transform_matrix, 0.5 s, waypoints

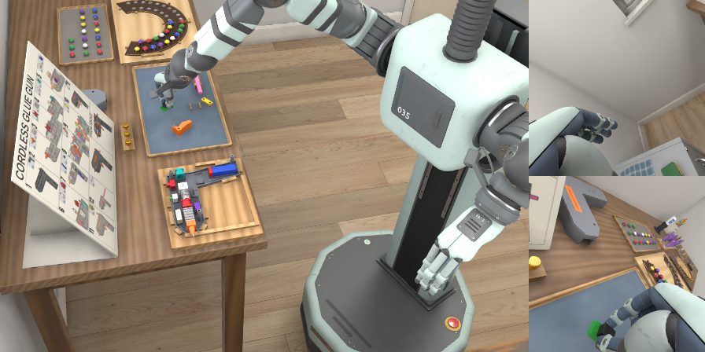R 438 -519 57, 0 1 -100, -7 -100 -1, 0, tips 13 30 104, 15 49 106, 6 37 53, -8 35 48. L 419 309 305, 0 0 -100, -100 0 0, 81, tips 13 10 103, 18 -89 104, 3 -89 105, -11 -90 102. Base. Camera 1007 569 1096, -44 -53 -73, -80 60 4
right matrix: 0.997 -0.073 0.004 0.438 -0.073 -0.997 0.007 -0.519 0.003 -0.007 -1.000 0.057; gripper: 0.000; thumb: 0.013 0.030 0.104; index: 0.015 0.049 0.106; middle: 0.006 0.037 0.053; ring: -0.008 0.035 0.048
left matrix: -0.002 -1.000 -0.002 0.419 -1.000 0.002 -0.001 0.309 0.001 0.002 -1.000 0.305; gripper: 0.081; thumb: 0.013 0.010 0.103; index: 0.018 -0.089 0.104; middle: 0.003 -0.089 0.105; ring: -0.011 -0.090 0.102
base: 0.000 0.000 0.000

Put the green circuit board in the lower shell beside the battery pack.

right matrix: 0.919 0.393 -0.002 0.459 0.393 -0.919 0.005 -0.430 0.001 -0.006 -1.000 0.072; thumb: 0.016 0.047 0.098; index: 0.016 0.032 0.099; ring: -0.008 0.036 0.047
left matrix: -0.002 -1.000 -0.002 0.419 -1.000 0.002 0.000 0.309 0.000 0.002 -1.000 0.305
